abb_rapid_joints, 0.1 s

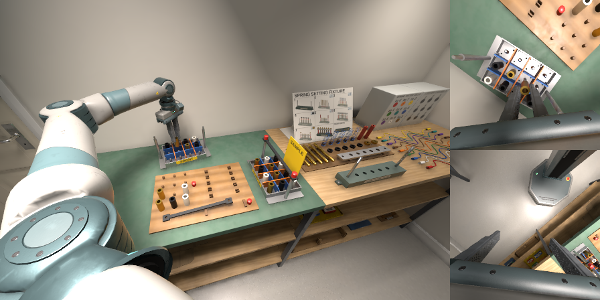R joints 123 56 -95 124 -62 98 -111, 444 -274 330, 0 0 -100, 0 100 0, 128. L joints 85 78 -84 80 -91 91 -79, 528 678 116, 0 0 -100, -99 -16 0, 23. Torso joints 727. Base. Head 37 39. Camera 123 53 603, 62 47 -63, 60 -80 0
T_ROB_R: MoveAbsJ [123.2,55.8,-95.0,123.9,-62.0,98.1,-110.7], vmax, fine, tool0;
T_ROB_R: g_MoveTo 128.0;
T_ROB_L: MoveAbsJ [84.6,78.4,-84.0,79.9,-91.2,90.5,-79.1], vmax, fine, tool0;
T_ROB_L: g_MoveTo 23.2;
Set_torso [726.9];
Set_base [0.0,0.0,0.0];
Set_head [36.9,38.9];

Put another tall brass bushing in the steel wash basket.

T_ROB_L: MoveAbsJ [84.1,78.4,-84.2,80.1,-91.2,89.8,-78.9], vmax, fine, tool0;
T_ROB_L: g_MoveTo 15.2;
